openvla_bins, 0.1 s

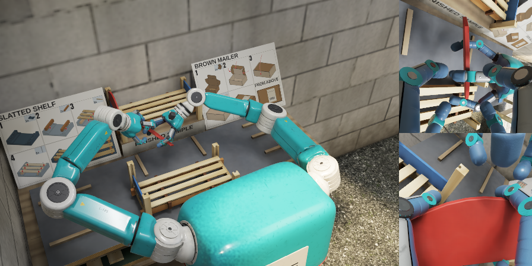R -164 21 1609, -70 71 0, -46 -45 77, 79, tips 0 -44 123, 51 0 123, 0 48 124, -37 0 123. L -198 -14 1545, 38 15 91, -12 -97 21, 56, tips 0 35 123, 34 0 123, 0 -34 123, -35 0 123. Base. Camera 1293, -2 -75 -66

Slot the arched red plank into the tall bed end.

128 128 128 128 128 128 129 128 128 128 128 128 128 128 128 128 128 128 128 131 128 136 125 126 129 114 128 128 128 128 128 128 128 128 128 128 128 128 128 128 128
